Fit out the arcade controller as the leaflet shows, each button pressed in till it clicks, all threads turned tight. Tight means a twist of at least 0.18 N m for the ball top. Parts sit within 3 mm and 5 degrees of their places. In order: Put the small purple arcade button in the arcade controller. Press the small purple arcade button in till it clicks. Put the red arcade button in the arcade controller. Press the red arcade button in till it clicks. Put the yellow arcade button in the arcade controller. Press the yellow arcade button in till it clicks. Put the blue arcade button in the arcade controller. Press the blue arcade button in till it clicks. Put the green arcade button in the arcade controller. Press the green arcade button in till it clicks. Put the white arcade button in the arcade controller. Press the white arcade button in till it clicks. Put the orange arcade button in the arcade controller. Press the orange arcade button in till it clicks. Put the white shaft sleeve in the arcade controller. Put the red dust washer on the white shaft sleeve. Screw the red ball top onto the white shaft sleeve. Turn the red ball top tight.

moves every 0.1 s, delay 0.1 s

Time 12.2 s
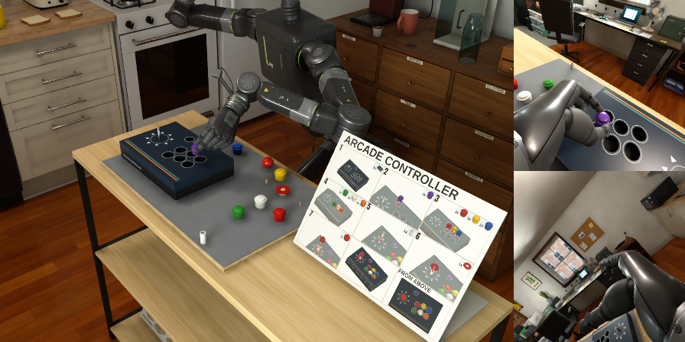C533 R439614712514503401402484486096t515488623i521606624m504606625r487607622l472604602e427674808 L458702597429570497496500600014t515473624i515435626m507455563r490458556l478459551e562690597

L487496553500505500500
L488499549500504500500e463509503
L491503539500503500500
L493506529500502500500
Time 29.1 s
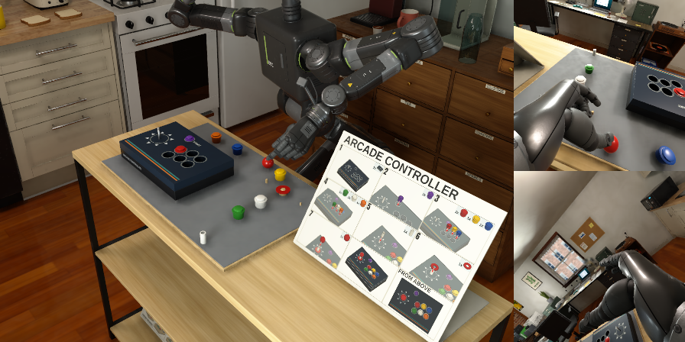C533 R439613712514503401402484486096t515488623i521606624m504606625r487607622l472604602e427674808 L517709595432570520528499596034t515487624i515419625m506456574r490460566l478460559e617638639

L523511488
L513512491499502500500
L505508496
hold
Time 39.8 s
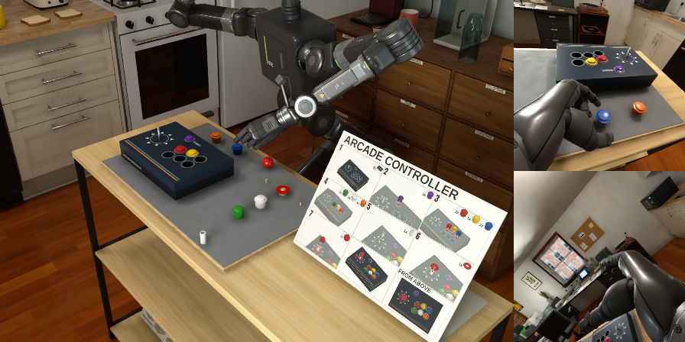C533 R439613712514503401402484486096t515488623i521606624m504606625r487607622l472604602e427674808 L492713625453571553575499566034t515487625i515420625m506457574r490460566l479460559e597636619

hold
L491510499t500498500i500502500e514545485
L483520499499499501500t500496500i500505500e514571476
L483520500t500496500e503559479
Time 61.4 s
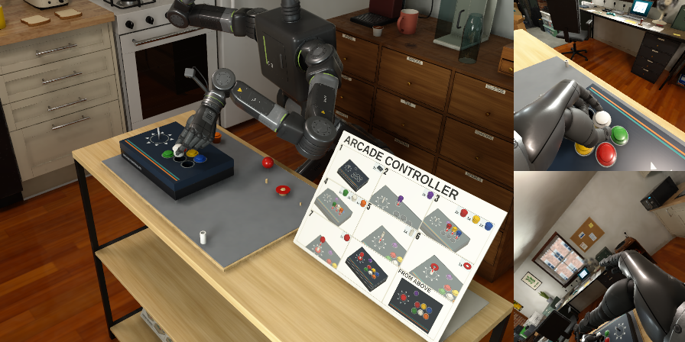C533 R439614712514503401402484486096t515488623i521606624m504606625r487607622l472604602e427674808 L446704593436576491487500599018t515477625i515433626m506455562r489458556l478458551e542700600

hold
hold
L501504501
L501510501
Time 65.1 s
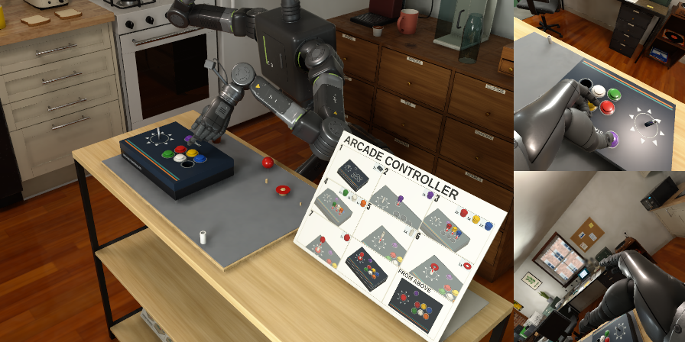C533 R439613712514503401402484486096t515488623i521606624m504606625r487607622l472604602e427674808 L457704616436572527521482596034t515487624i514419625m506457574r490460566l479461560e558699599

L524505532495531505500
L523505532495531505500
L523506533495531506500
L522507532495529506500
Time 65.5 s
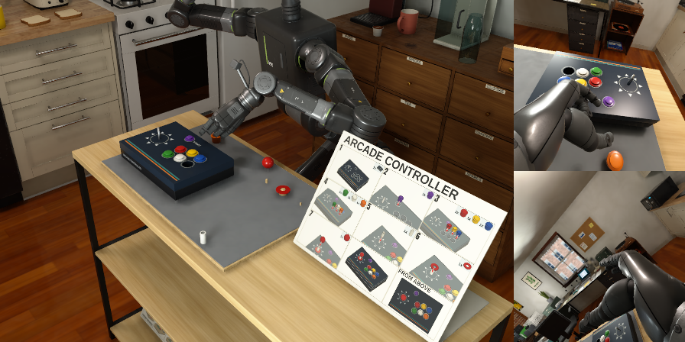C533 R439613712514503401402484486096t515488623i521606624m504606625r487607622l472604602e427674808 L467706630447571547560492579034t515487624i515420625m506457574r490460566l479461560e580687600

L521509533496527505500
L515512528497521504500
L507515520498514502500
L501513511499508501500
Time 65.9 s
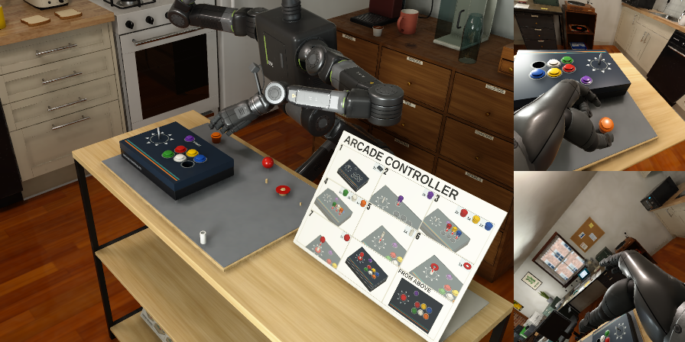C533 R439613712514503401402484486096t515488623i521606624m504606625r487607622l472604602e427674808 L474711641460571558582499558034t515487624i515420625m506457574r490460566l479461560e588675603

L499507504
L500502501
hold
hold
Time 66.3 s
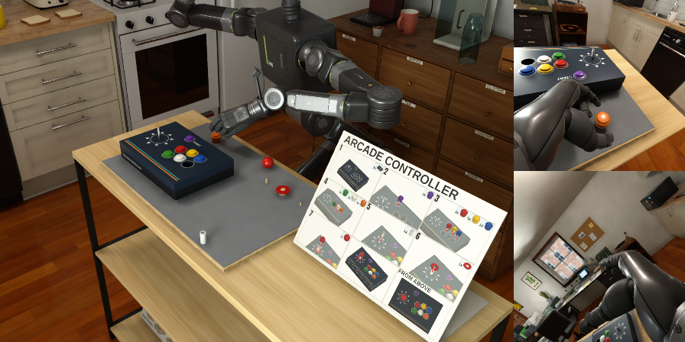C533 R439614712514503401402484486096t515488623i521606624m504606625r487607622l472604602e427674808 L473713643461571559583500555034t515487624i515420625m506457574r490460566l479461560e587677602

L494510500t500498500i500503500
L488521500t500495500i500505500
L487522501i500505500
L490514500t500496500i500505500
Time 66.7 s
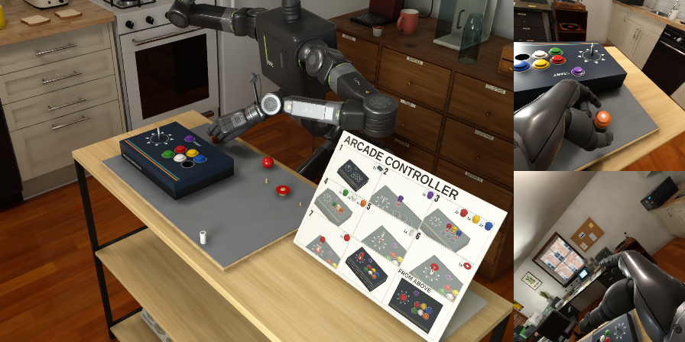C533 R439614712514503401402484486096t515488623i521606624m504606625r487607622l472604602e427674808 L470720643461571559583499555028t515483624i515424626m506457574r490460566l479461560e584686602

L495507501t500496500i500505500
L499502501499500500500t500496500i500505500
Lt500496500i500505500
Lt500496500i500506500
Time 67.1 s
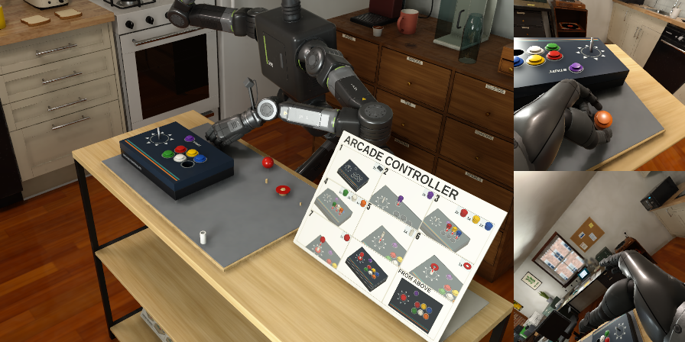C533 R439613712514503401402484486096t515488623i521606624m504606625r487607622l472604602e427674808 L469722643461571559583500555021t515479624i515430626m506457574r490460566l479461560e582689602

Lt500496500i500506500
Lt500499500i500502500
Lt500495499i500505498m500500499r500500499l500500499
L500493500t501491498i501509497m500500497r500500497l501500497
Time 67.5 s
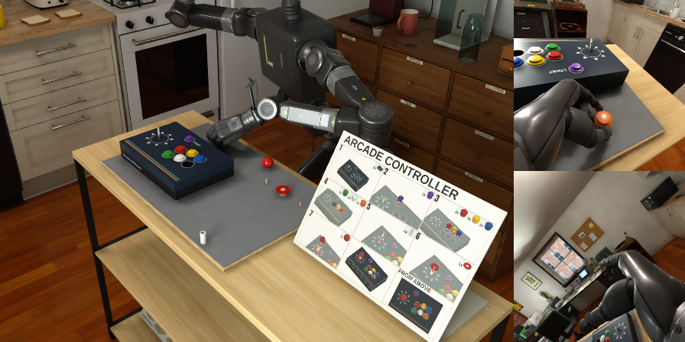C533 R439614712514503401402484486096t515488623i521606624m504606625r487607622l472604602e427674808 L469722643461571559583500555019t515478625i515432626m506457574r490460566l479461560e582689602

L500483499500499500500
L499472494500496500500t500490498m500500497r500500497l501499497
L497466487500492500500m500500497r500500497l501500497
L494466476500489500500m500500497
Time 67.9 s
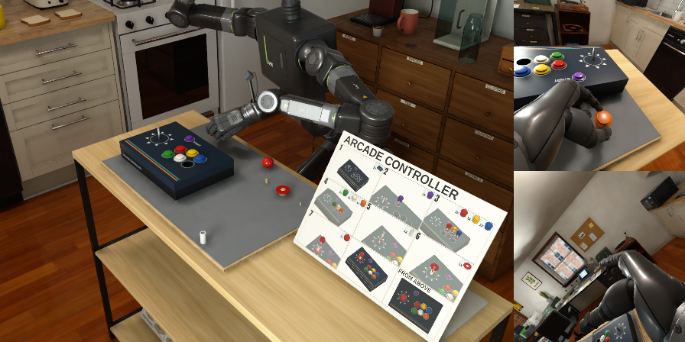C533 R439614712514503401402484486096t515488623i521606624m504606625r487607622l472604602e427674808 L468712640458571556580500560018t515477624i515433625m507456570r490460562l479460556e582686601

L491472465500487500500m500500497r500500497l500500498
L489480458500485500500
L488486454500484501500t501491498m500500497r500499497l500500498
L488491452500483501500e491504499
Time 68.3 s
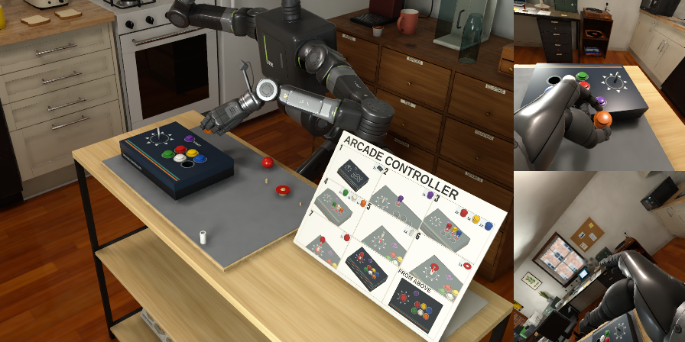C533 R439614712514503401402484486096t515488623i521606624m504606625r487607622l472604602e427674808 L463703623447571547566500575017t515477624i515433625m507456567r490460559l479461554e580686600

L487494451500483500500i501509498m500500497r500499498l500499498e488508498
L487495453500484500500
L487498453499484500500
L488499455499486500500m500499498r500499499l500499499
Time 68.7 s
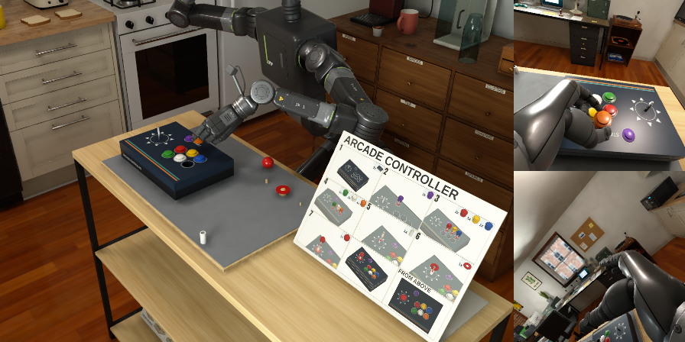C533 R439614712514503401402484486096t515488623i521606624m504606625r487607622l472604602e427674808 L458701602438571534547500588017t515477624i515433625m507456564r490459557l479460552e575690600

L489501460500488500500
L491502467500491500500
L494505475499494500500m500499500r499498499l500499500
L496505485
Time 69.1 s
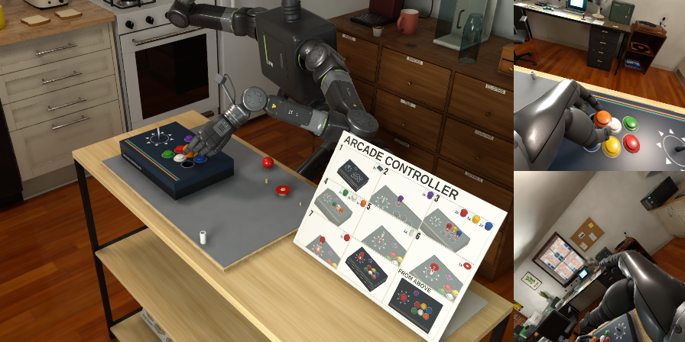C533 R439614712514503401402484486096t515488623i521606624m504606625r487607622l472604602e427674808 L454703587434571525536500593018t515477624i515433625m507455563r490458556l478459551e570695599

L499503494
hold
L501498501
hold
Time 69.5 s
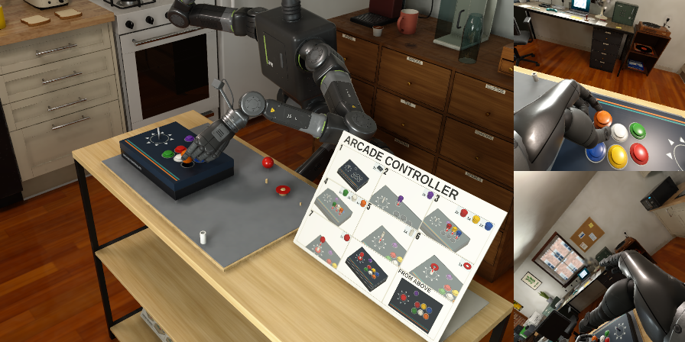C533 R439614712514503401402484486096t515488623i521606624m504606625r487607622l472604602e427674808 L453704585434571524535500594018t515477624i515433625m507455563r490457556l478458551e569695599

hold
hold
L500498502
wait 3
L501503501
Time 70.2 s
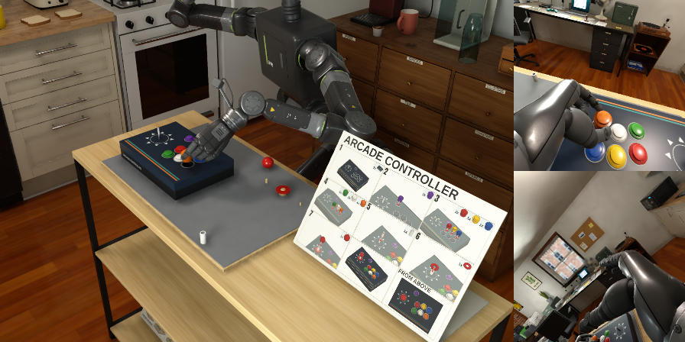C533 R439614712514503401402484486096t515488623i521606624m504606625r487607622l472604602e427674808 L453704586434571524535500594018t515477624i515433625m507455563r490457556l478458551e569695599

L502508501
L502513501
L501514501
L500509501
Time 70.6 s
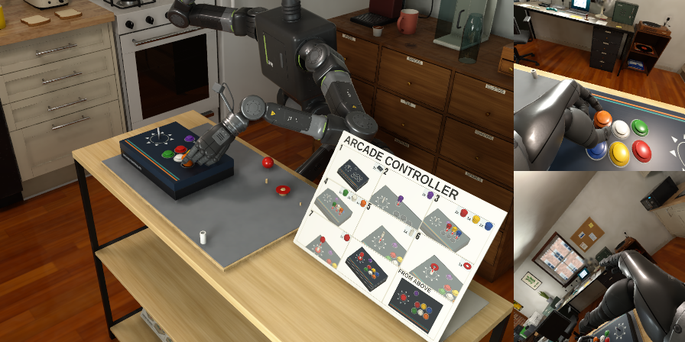C533 R439614712514503401402484486096t515488623i521606624m504606625r487607622l472604602e427674808 L453709586434571524535500594018t515477624i515433625m507455563r490457556l478458551e571696600

hold
L500499501500499500500
hold
hold
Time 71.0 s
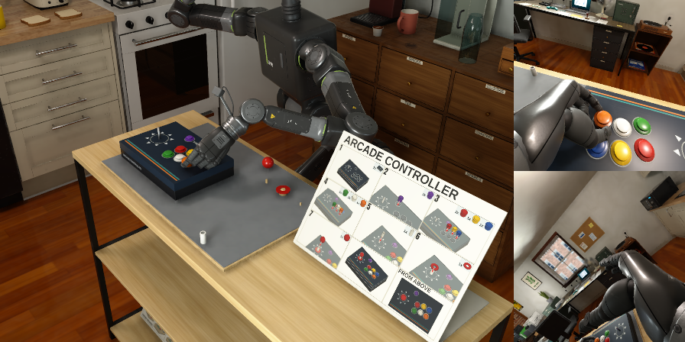C533 R439614712514503401402484486096t515488623i521606624m504606625r487607622l472604602e427674808 L453710586434571524534500594018t515477624i515433625m507455563r490457556l478458551e570697600

L501498501
Lt500496499i501504499
L501497501t500499500i500501500
Lt500501500i500499500
L500497501t500502500i500498500
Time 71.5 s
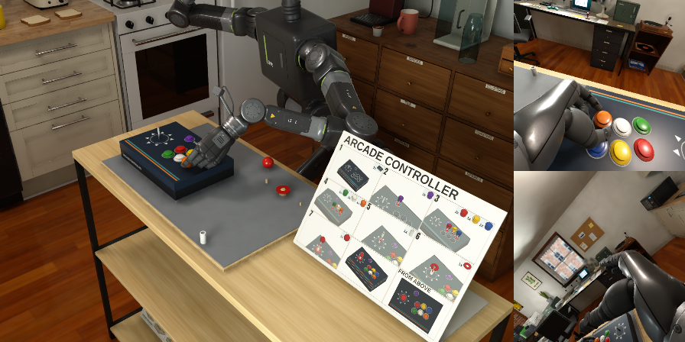C533 R439614712514503401402484486096t515488623i521606624m504606625r487607622l472604602e427674808 L453709586434571524534500594020t515478624i515432625m507455563r490457556l478458551e570696600

L500495501t500502500i500498500
L501493501t500503500i500497500
L502490503503500499500t500508500i500491500m500501504r500502504l501502502
L504487508509500497500t500507500i500490500m500502507r500501504l500501503
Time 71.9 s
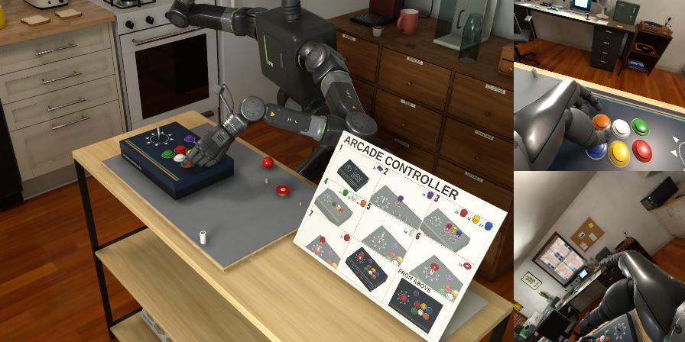C533 R439614712514503401402484486096t515488623i521606624m504606625r487607622l472604602e427674808 L454707586434571525534499594026t515482624i515427625m507455564r490458556l478458551e570696600

L505488514514500495500m500502507r500502507l501502505
L507493518516501494500m500500506l500501504
L507501516513501495500m500500505r500500504
L504508509r500500502l500500502
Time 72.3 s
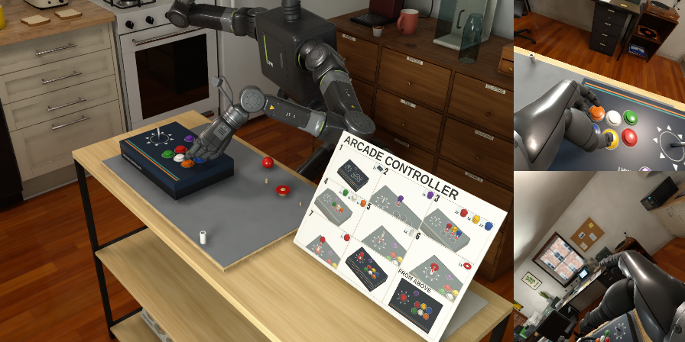C533 R439614712514503401402484486096t515488623i521606624m504606625r487607622l472604602e427674808 L456705592439569539534478591034t515487624i515420625m507456572r490459563l478460557e568695599

L502512503502500499500r500500502
L501513501l501500502
L500514501r500500502
L499513502
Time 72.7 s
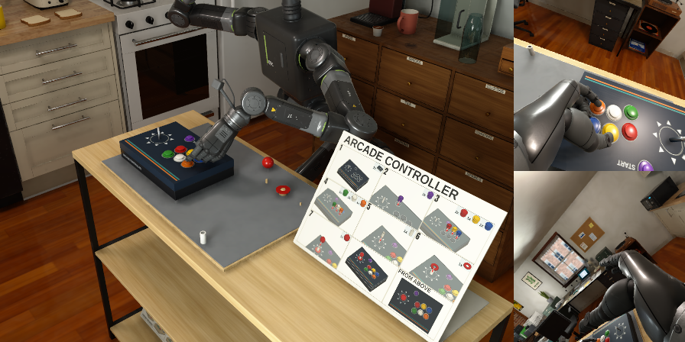C533 R439613712514503401402484486096t515488623i521606624m504606625r487607622l472604602e427674808 L457707592438568539534478592033t515487624i517422625m507457574r490459565l479460559e570695599

Li497497500
Li497496501l500501501
Li497495501
L499510503t500497500i496500501
L499505503t500495500i497503500
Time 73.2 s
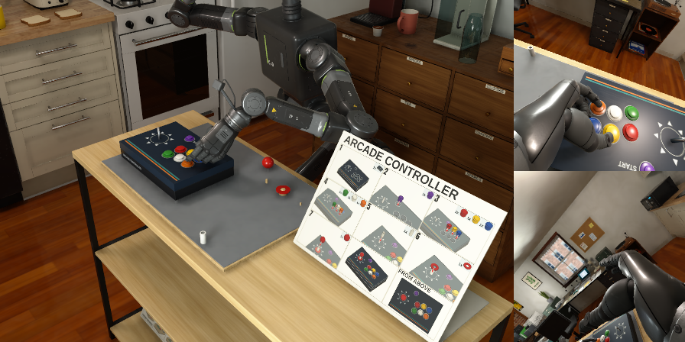C533 R439614712514503401402484486096t515488623i521606624m504606625r487607622l472604602e427674808 L457707592438568538534479592032t515487624i518423625m507457574r490459566l478461560e570695599

L499499502t500495500i497504500
L501496493502500498500t500495500
L504494482501499499500t500496500i499505500
L508495468498497499500t500499500e504490498
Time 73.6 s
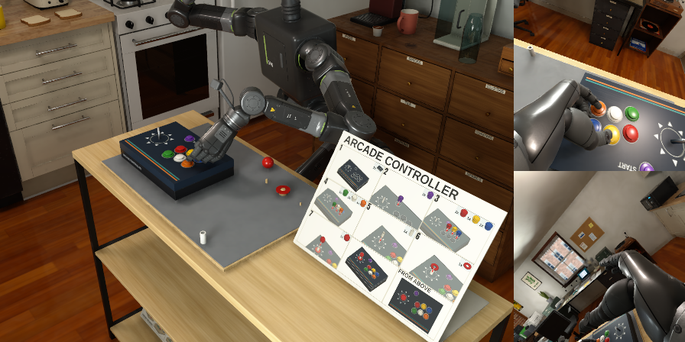C533 R438614712514503401402484486096t515488623i521606624m504606625r487607622l472604602e427674808 L457706589439569539533477592024t515481624i515427625m507457574r490459566l478461560e569695599

L510497460496495499500t501492499i501509498m500500499r500500498l501499498e506491499
L512500454495493499500t500499500i500501500m499500500r500501500l501500500
L512501451495492499500t500498500i500502500
L512503450494492499500t500502501i500496501m500500501r500500501l500500501
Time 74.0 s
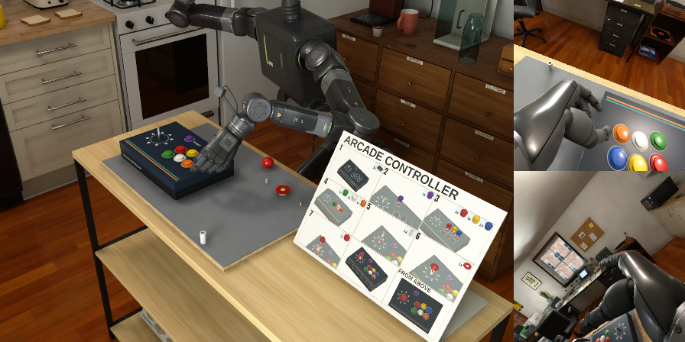C533 R439613712514503401402484486096t515488623i521606624m504606625r487607622l472604602e427674808 L461706570437572530524482595019t515477624i515430625m506457574r490460566l479461559e571692599

L511503450493492499500i500498500
L512504451492491499500
L512504451493491499500
L511503450493491500500
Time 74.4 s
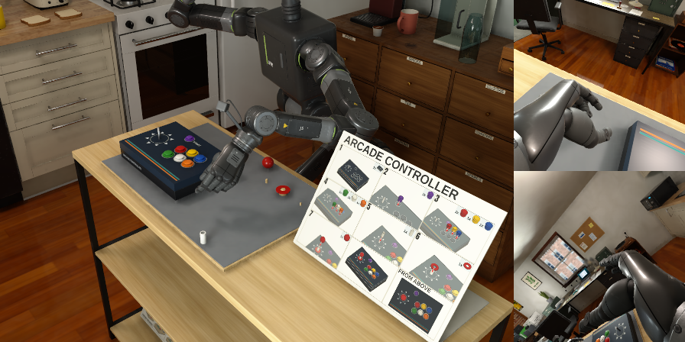C533 R439614712514503401402484486096t515488623i521606624m504606625r487607622l472604602e427674808 L466708549436575516513491599021t515478625i515428625m506457574r490460566l479461560e569693599

L511504451493492500500
L510505456494493499500
L508505461495494499500
L505506470497496500500
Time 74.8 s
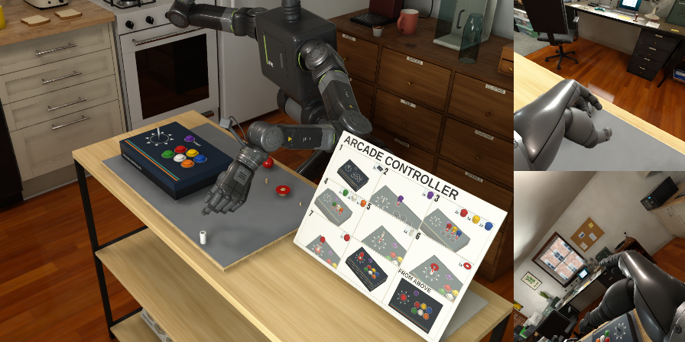C533 R439614712514503401402484486096t515488623i521606624m504606625r487607622l472604602e427674808 L470711529436576504504498600021t515478625i515428625m506457574r490460566l479461560e564694598

L503506478498497500500
L502503489
L500500497
hold
